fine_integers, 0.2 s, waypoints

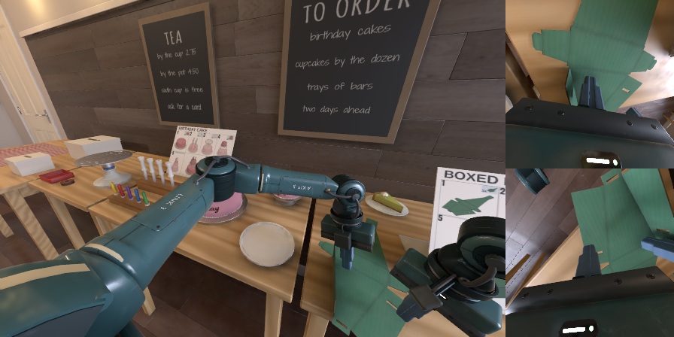R 430 -103 45, 7 16 -99, 38 91 17, 0. L 505 2 27, -5 -21 -98, -14 -97 21, 0. Base. Head 32 23. Camera 108 48 430, 78 49 -39, 53 -85 0
42969,-10319,4464,6130,30357,2602,0,50530,191,2709,29210,-2191,-495,0,0,0,0,5551,4003

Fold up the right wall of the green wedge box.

41471,-11848,3480,7001,30519,691,2,50634,363,1414,29375,-2207,-350,22,-3,-16,0,5551,4003
